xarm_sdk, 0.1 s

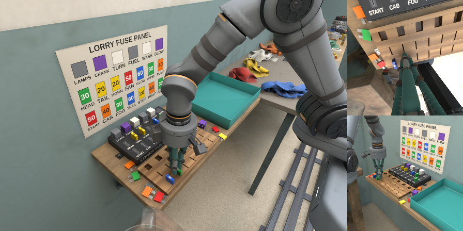R 497 214 41, -1 0 -100, 51 -86 -1, 11. Base. Camera 265 519 542, 50 -62 -61, -76 -65 3
arm.set_servo_cartesian([497.0, 213.7, 40.7, -179.6, 0.2, 30.6])
arm.set_gripper_position(74)
base.move(0.0, 0.0, 0.0)

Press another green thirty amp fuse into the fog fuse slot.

arm.set_servo_cartesian([497.1, 213.7, 40.6, -179.6, 0.2, 30.7])
arm.set_gripper_position(46)
base.move(0.0, -0.2, 0.0)
